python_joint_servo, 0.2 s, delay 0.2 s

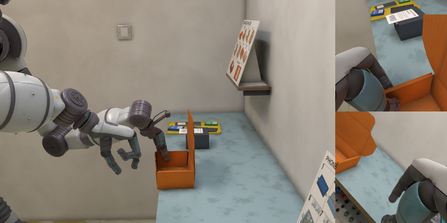R joints 105 92 -108 137 29 -42 62, 527 -364 954, 17 1 -99, 97 16 17, 16, tips 22 33 153, 23 84 155, 9 54 93. L joints 43 3 -32 98 -23 -111 110, 705 69 809, 31 -14 -94, -12 -99 11, 2, tips 24 -41 153, 24 -72 154, 9 -55 81. Torso joints 496. Base. Camera 504 -1457 1388, 14 96 -24, 99 -15 -3
right.servo_j([1.832, 1.608, -1.891, 2.384, 0.511, -0.734, 1.079])
right.gripper.move(0.016)
right.move_thumb(0.022, 0.033, 0.153)
right.move_index(0.023, 0.084, 0.155)
right.move_middle(0.009, 0.054, 0.093)
left.servo_j([0.743, 0.058, -0.552, 1.718, -0.400, -1.939, 1.922])
left.gripper.move(0.002)
left.move_thumb(0.024, -0.041, 0.153)
left.move_index(0.024, -0.072, 0.154)
left.move_middle(0.009, -0.055, 0.081)
torso.move(0.496)
base.move(0.000, 0.000, 0.000)

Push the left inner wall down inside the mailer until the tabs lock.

right.servo_j([1.831, 1.608, -1.891, 2.384, 0.509, -0.732, 1.080])
right.move_thumb(0.021, 0.032, 0.153)
left.servo_j([0.723, 0.049, -0.491, 1.745, -0.332, -1.913, 1.911])
left.gripper.move(0.000)
left.move_thumb(0.024, -0.045, 0.152)
left.move_index(0.024, -0.069, 0.153)
